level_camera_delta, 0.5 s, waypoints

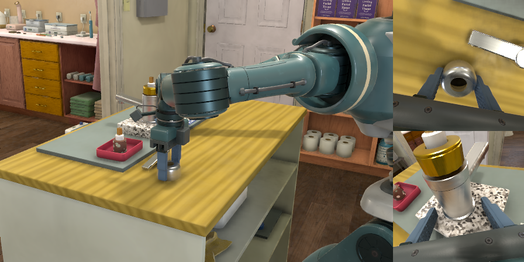R -108 386 1259, -88 43 -17, -19 0 98, 81. L -52 427 947, -1 100 0, 41 0 91, 56. Base. Camera 442, 1 32 95, 100 -3 0

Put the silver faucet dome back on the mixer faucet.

R501512498501499497500 L498474505500500500491 B500500500
